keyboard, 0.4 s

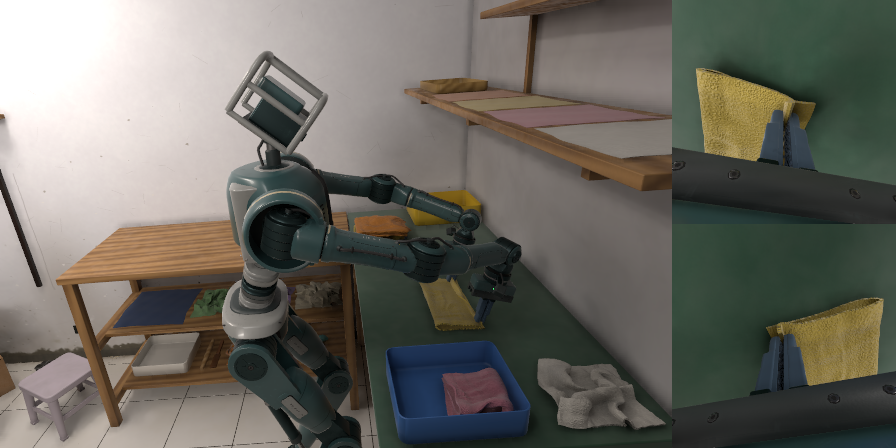R 354 695 1003, -27 96 1, -96 -27 1, 3. L 334 697 1237, -26 96 -1, 96 26 -1, 4. Base. Camera 723, -3 36 93, 100 7 0

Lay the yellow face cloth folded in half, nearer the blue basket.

R> d2 f2 s2 z10 L> d1 s3 i1 z15
